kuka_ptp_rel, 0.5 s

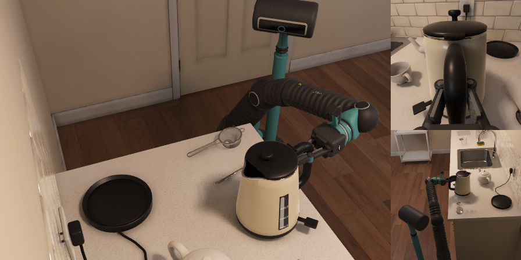R joints -58 23 51 -84 92 -106, 555 352 1075, 84 -53 -12, -53 -84 1, 5. Torso joints 136. Camera 1349 449 1824, -69 -31 -65, -40 91 -1

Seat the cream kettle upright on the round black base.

PTP_REL {A1 0.33, A2 0.95, A3 -4.47, A4 -0.91, A5 -0.34, A6 -3.72}
GRIP(0.0)
